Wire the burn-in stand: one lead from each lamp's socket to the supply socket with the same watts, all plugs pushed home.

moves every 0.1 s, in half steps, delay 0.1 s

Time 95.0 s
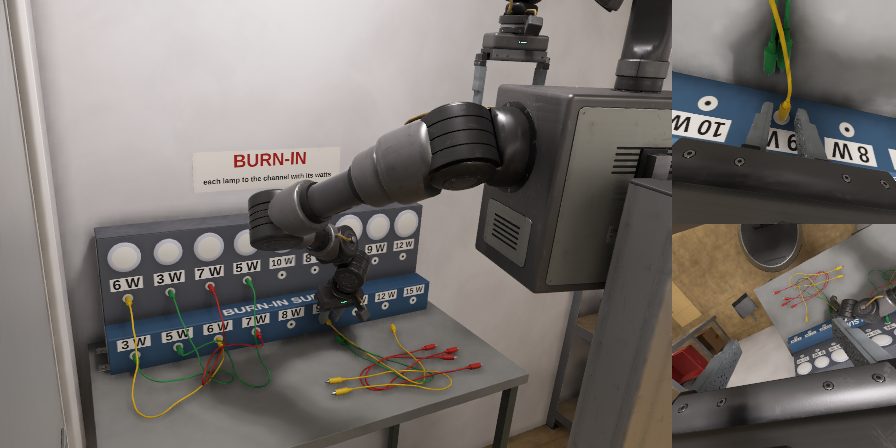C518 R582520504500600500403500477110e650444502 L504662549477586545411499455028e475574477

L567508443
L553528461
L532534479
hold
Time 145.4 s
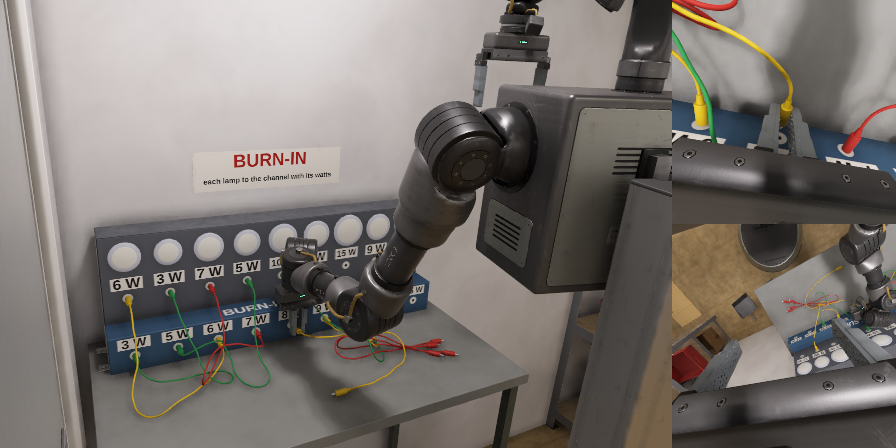C518 R582520504500600500403500477110e650444502 L483667537496600508411500454012e522613467

L489498523529500516500
L489496523516500508500
L488498524507500502500
L489498528506502501500
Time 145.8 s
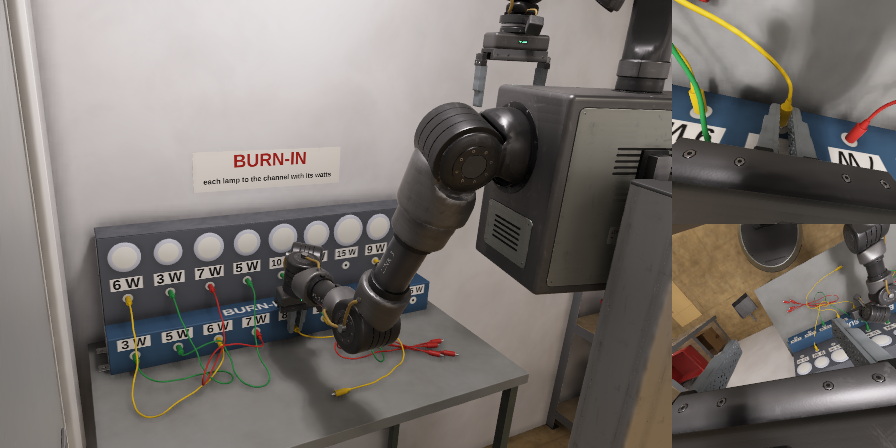C518 R582520503500600500403500476110e650444502 L481667541489597521411500454012e519615461

L492498523
hold
hold
hold
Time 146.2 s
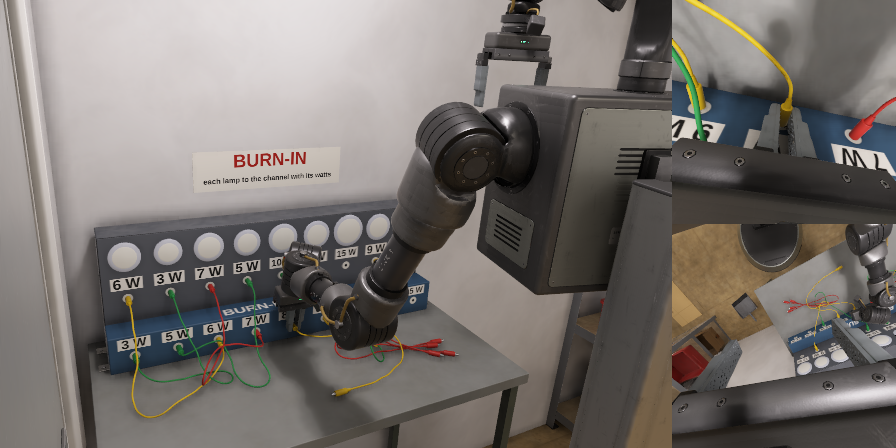C518 R582520503500600500403500476110e650444502 L481667542489597522411500455012e518614462

L497498517
L498498511
L501498504501500502500
L502498499500500500500
L503500498
